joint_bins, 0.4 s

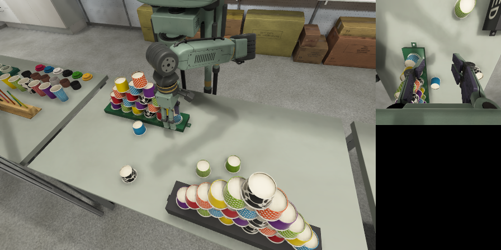R joints -80 108 67 110 -116 -104 53, 610 144 1008, -1 -1 -100, 100 0 -1, 62. Torso joints 608. Base. Camera 994 374 1517, -57 -26 -78, -33 94 -7

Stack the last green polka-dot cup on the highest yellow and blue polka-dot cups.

131 112 156 94 159 136 170 133 127 128 128 128
